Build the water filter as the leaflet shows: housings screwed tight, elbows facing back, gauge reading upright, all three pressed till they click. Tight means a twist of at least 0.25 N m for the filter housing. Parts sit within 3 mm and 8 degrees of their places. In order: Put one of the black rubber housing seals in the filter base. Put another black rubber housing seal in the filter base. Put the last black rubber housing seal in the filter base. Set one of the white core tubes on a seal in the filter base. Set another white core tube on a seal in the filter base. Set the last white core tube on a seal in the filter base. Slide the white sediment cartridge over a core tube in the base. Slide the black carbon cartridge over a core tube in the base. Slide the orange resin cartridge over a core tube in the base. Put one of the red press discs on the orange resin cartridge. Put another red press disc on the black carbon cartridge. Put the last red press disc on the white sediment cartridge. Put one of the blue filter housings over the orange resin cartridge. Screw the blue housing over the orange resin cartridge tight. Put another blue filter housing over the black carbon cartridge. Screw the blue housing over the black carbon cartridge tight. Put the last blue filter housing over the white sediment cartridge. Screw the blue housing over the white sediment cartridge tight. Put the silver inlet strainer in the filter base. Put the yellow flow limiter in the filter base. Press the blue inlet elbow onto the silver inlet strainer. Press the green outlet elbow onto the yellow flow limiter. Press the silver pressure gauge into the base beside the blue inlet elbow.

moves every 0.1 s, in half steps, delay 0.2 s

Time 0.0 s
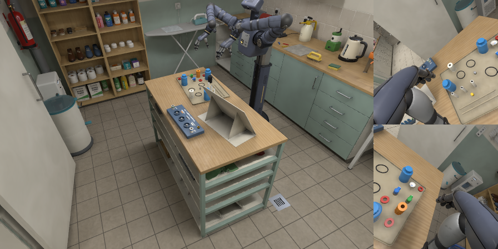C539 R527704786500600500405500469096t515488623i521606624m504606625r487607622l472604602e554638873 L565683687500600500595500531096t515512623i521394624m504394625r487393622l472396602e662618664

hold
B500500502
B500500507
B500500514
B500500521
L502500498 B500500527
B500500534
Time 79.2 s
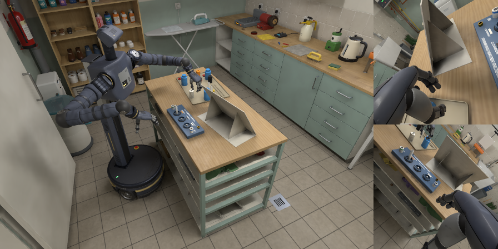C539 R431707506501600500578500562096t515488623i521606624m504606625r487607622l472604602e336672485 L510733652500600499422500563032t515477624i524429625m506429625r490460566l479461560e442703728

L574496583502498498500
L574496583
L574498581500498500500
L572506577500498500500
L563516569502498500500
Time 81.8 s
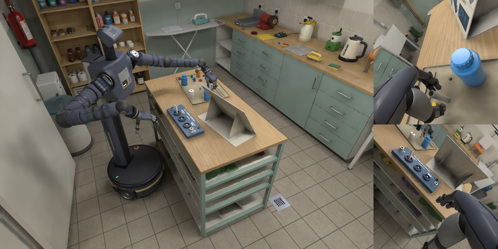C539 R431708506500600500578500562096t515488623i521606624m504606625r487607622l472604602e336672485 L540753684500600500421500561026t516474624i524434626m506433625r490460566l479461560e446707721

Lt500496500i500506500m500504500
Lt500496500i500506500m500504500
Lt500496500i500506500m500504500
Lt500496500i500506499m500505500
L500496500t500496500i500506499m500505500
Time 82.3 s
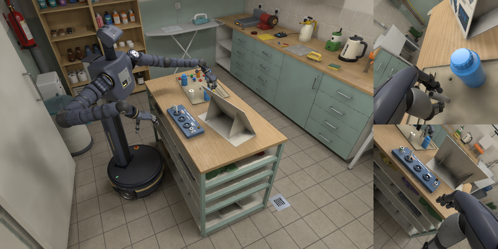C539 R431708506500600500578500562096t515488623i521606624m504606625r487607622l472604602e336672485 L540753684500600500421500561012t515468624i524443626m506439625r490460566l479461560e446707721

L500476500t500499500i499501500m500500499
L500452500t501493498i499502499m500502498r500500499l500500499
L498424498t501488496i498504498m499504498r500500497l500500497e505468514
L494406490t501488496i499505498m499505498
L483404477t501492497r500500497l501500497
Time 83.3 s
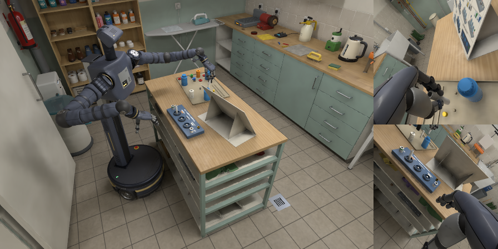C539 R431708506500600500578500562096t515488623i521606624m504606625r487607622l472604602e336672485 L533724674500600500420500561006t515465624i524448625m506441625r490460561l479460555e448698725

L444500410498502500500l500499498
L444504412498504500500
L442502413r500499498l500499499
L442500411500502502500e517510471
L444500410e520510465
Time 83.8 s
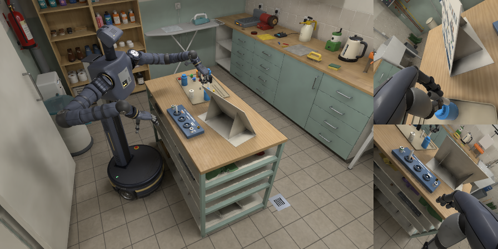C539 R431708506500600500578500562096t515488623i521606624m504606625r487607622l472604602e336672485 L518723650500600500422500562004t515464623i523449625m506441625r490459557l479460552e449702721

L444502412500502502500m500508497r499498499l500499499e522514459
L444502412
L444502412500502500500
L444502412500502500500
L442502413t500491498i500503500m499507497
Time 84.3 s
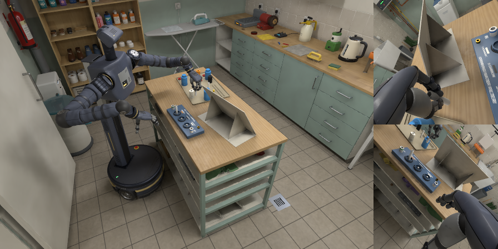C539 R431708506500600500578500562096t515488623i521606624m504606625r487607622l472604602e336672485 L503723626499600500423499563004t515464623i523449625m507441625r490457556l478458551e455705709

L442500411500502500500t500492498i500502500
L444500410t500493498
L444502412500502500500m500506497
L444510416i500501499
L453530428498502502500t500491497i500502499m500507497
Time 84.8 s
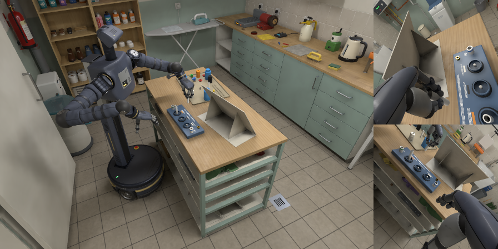C539 R431708506500600500578500562096t515488623i521606624m504606625r487607622l472604602e336672485 L487723602499600500424499564005t515465624i523449625m506441625r490457555l478458551e461709689

L463552444
L479558469500502500500e489522482
L491548488
L500526500
L500510502
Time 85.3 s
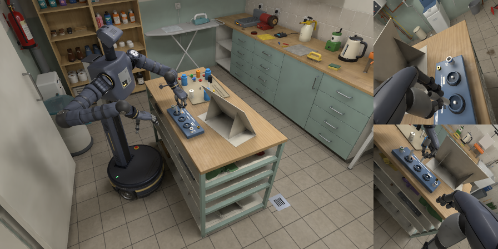C539 R431708506500600500578500562096t515488623i521606624m504606625r487607622l472604602e336672485 L477734587499600500425499566004t515465624i524449625m506441625r490457555l478458551e459715679

hold
hold
L498512498496500496500
L496524498492500492500
L496526498494500492500
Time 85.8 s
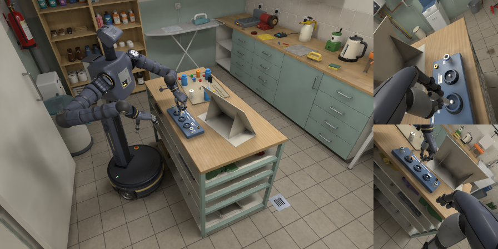C539 R430708506500600500578500562096t515488623i521606624m504606625r487607622l472604602e336672485 L477737587499600500425500566004t515465624i524449625m506441625r490457555l478458551e458716680

L498522500496500496500
L500518500
L500518500
hold
hold
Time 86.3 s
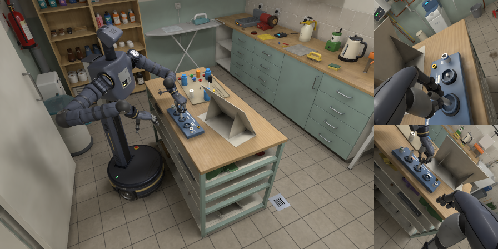C539 R430708506500600500578500562096t515488623i521606624m504606625r487607622l472604602e336672485 L477743587503600495425505566004t515465624i524449625m506441625r490457555l478458551e455720683

hold
L500510500t500496499i500501500m500504499
L500518500t500499500i500501500m500501500
Lt500502500i500498500m500499500
L500504500t500503500i500497500m500497500
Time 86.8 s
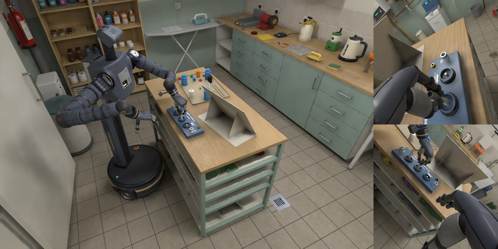C539 R430708506500600500578500562096t515488623i521606624m504606625r487607622l472604602e336672485 L477746586503600495425505566006t515465624i524449625m507441626r490457555l478458551e455721683

Lt500503500i500495500m500496499
L500496500t500507500i500487500m500492499r500501502l500501501
L500474502t500509500i500485500m500491500r501504504l501502505
L502452508i500487500r500501505l500501504
L516446533r500501503l501502504
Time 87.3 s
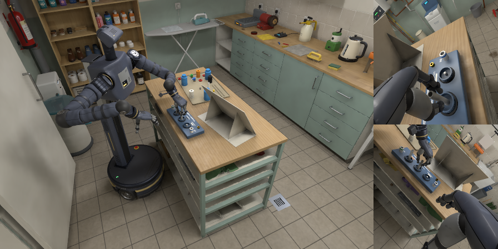C539 R431708506500600500578500562096t515488623i521606624m504606625r487607622l472604602e336672485 L477744587503600495425505566024t515473624i524436625m507432625r490459558l478459552e455720683

L533452563502498500500r500499504l501501504
L544472584r500500504l501501504
L548488594e490474587
L550498598500498502500r500500502e482474591
L550498596502498502500l500500501
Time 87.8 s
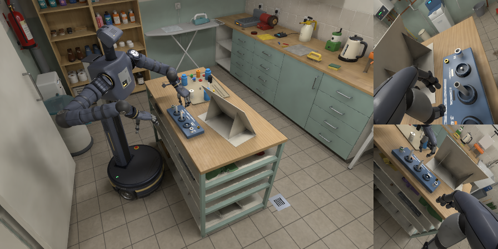C539 R431708506500600500578500562096t515488623i521606624m504606625r487607622l472604602e336672485 L486734603503600496424505565033t515477624i524430625m507429625r490459564l479461559e456714697

L548498596502498502500r500501501
L548496596r500501501
L550498596
L550498596502498502500
L550498596
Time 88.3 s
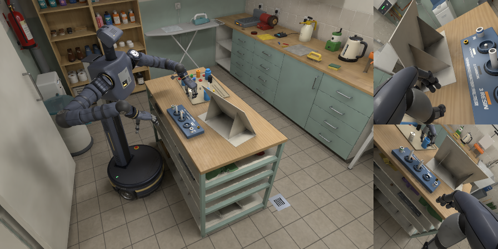C539 R430708506501600500578500562096t515488623i521606624m504606625r487607622l472604602e336672485 L499734629502600497423504564033t515477624i524430625m507429625r490460566l479461560e449707718

L550498596
L548498596502498500500
L548496596
L550496596500498502500
L550498596500498502500
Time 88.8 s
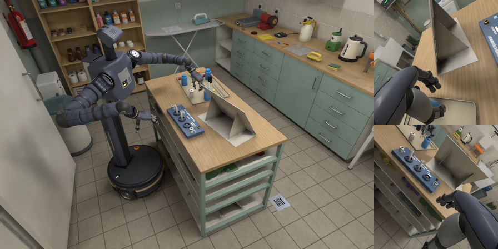C539 R430708506501600500578500562096t515488623i521606624m504606625r487607622l472604602e336672485 L513733655501600498422502563033t515477624i524430625m507429625r490460566l479461560e441700730

L550498596502498500500e489478519
L548498596502498500500
L548498596
L548500596502498500500
L548506590
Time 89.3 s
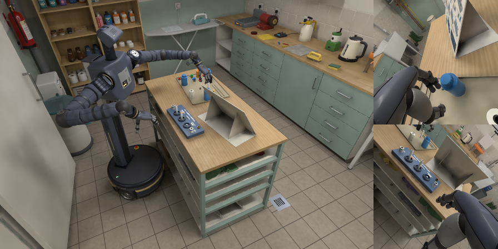C539 R430708506501600500578500562096t515488623i521606624m504606625r487607622l472604602e336672485 L526732682500600499421501562033t515477624i524430625m507429625r490460566l479461560e439695735

L542516580502498500500
L526532551
L511538524
L502526506
L500508500
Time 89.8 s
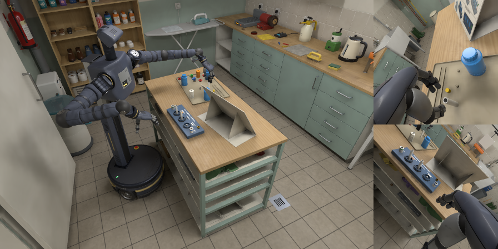C539 R431708506500600500578500562096t515488623i521606624m504606625r487607622l472604602e336672485 L535738699500600500421500561033t515477624i524430625m507429625r490460566l479461560e441697732

hold
hold
L500518500
L502536500
L502548500
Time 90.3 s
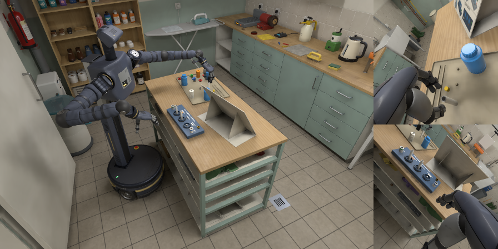C539 R430708506501600500578500562096t515488623i521606624m504606625r487607622l472604602e336672485 L535741699500600500420500561033t515477624i524430625m507429625r490460566l479461560e441697732

L500550500
L500542500
L500530500
L500516500
hold
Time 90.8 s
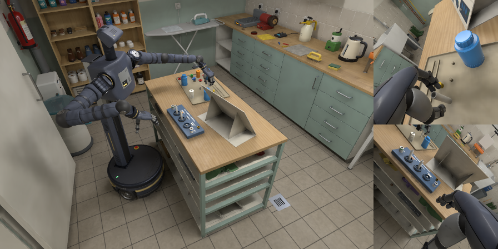C539 R431708506500600500578500562096t515488623i521606624m504606625r487607622l472604602e336672485 L536752699500600500420500561033t515477624i524430625m507429625r490460566l479461560e440702730

hold
Lt500497500i499504500m500504500
L500500500t500496500m500505500
Li500504500m500505500
L500502500t500497500i500504500m500505500
Lt500497500i500504500m500505500
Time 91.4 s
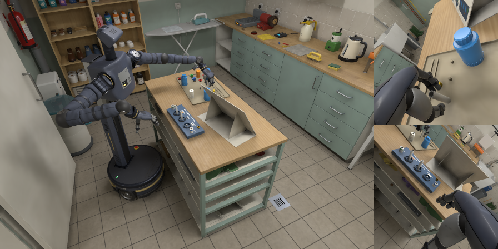C539 R431708506500600500578500562096t515488623i521606624m504606625r487607622l472604602e336672485 L536753699500600500420500561025t515474624i524433625m507434625r490460566l479461560e440702730

Lt500497500i500504500m500505500
Lt500497500i500504500m500505500
Lt500497500i500504500m500505500
Lt500496500i500505500m500505500
L500494500t500496500i500505500m500506500
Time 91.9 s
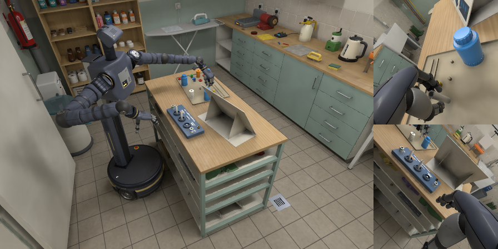C539 R431708506500600500578500562096t515488623i521606624m504606625r487607622l472604602e336672485 L536753699500600500420500561014t515470624i524440625m507442625r490460566l479461560e440702730

L500474500t500496500i500505500m500506500
L500448500t500499500i500501500m500501499
L498420502t501493498i499502499m499502498r500500499l500500499e505466512
L498402500t501488496i499504498m499505497r500500497l501500497e505460512
L500394500t501485495i499506497m499507496
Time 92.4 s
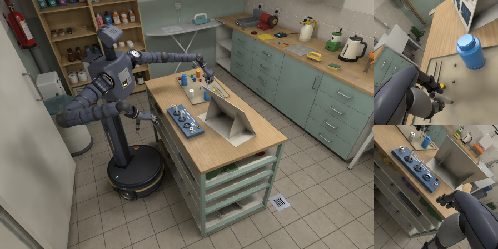C539 R431707506500600500578500562096t515488623i521606624m504606625r487607622l472604602e336672485 L536743699500600500421500561009t515468625i524443626m506445626r490460566l479461560e441698732

L500394496500500502500t501487496r500500497l501499497
L495394488t500492498i499505499m500505498r500500497l501500497
L491398474i499505499r500500497l500500498
L482408453r500500497l500500498
L475424431r500499497l500500498
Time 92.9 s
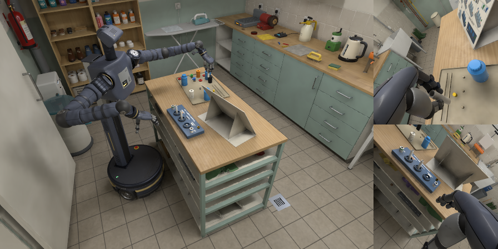C539 R431708506500600500578500562096t515488623i521606624m504606625r487607622l472604602e336672485 L535715696500600500420500561006t515466624i524444625m506446625r490460561l479461555e444689732

L468446415t500490497l500499498
L466466407500502500500t500488497i498506498m500506498r500499498l500499498
L466478401t500487496m499507497e515500483
L463484400498502502500i498507497r499499499l500499499e521498477
L463486400
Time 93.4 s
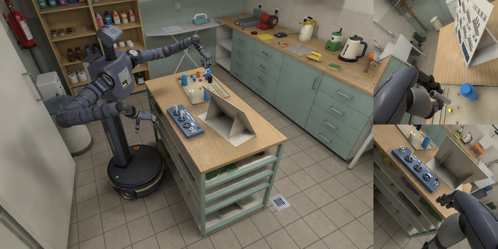C539 R431708506500600500578500562096t515488623i521606624m504606625r487607622l472604602e336672485 L526701673500600500421500561006t515466624i524444626m506446626r491459557l479460552e448687728

L461486398500502500500r499499499l500499499
L461486400500502500500r500498499
L463486400
L463486400500502502500
L463486400t500491497i499505498m501505497
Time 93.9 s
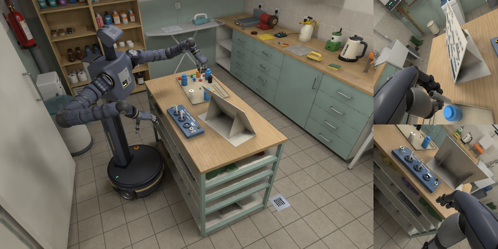C539 R431708506500600500578500562096t515488623i521606624m504606625r487607622l472604602e336672485 L516697646500600500422500562006t515466624i523444625m505446626r490457556l478459551e456688717

L463486400500502500500
L461486400
L461486400498502500500i499504499m499505498e529486433
L461486400
L463486400500502500500
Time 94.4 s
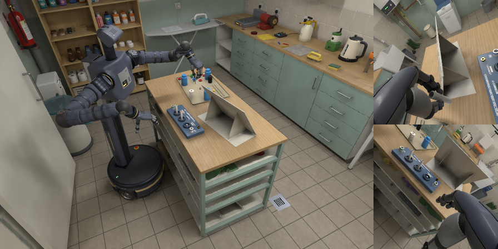C539 R431708506500600500578500562096t515488623i521606624m504606625r487607622l472604602e336672485 L506693619499600500423499563006t515466624i524444625m507446625r490457556l478459551e465686700

L463486400
L463486400
L461486400500502500500
L461492400
L464504402
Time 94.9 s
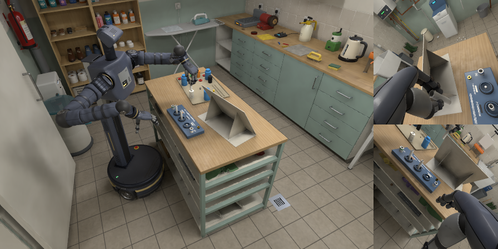C539 R431708506500600500578500562096t515488623i521606624m504606625r487607622l472604602e336672485 L496690591499600500423499564006t515466624i524444625m506446626r490457556l478459551e470682676

L466530411498502500500
L471556423
L482582449t499490497i499506498m500506497e491538470
L489598472e492548496
L496606490t499488497e491558512
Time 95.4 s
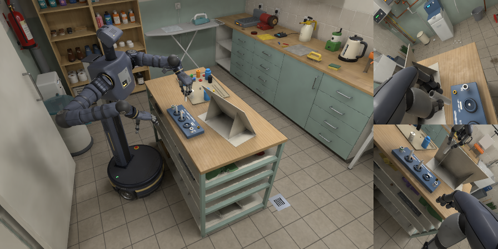C539 R430708506501600500578500562096t515488623i521606624m504606625r487607622l472604602e336671485 L487700569499600500424499565006t515466624i524444625m506446626r490457556l478459551e468685659

L498608500t500488496i498506497e489560517
L500604502e487558517
L500598500m500507497e487550515
L500580500
L500556502
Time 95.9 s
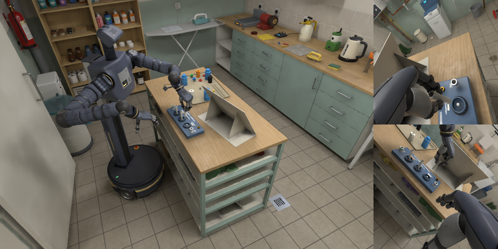C539 R431708506500600500578500562096t515488623i521606624m504606625r487607622l472604602e336672485 L487729568499600500424499565006t514466624i523444625m506446626r490457556l478459551e465700663

L500528502
L500508500
hold
L498500500
L498502500500500498500
